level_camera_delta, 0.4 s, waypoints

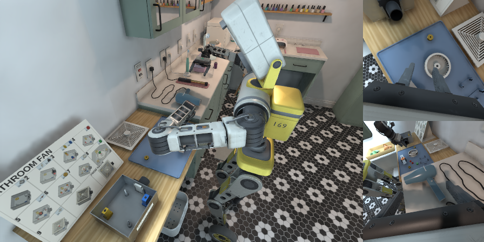R 117 533 1193, -44 57 -69, -85 0 53, 110. L -63 665 633, -46 87 -21, -41 0 91, 45. Base. Camera 773, 0 64 76, 100 0 0

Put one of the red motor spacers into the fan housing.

R500500500499500500500 L529509590500525500500 B500500500
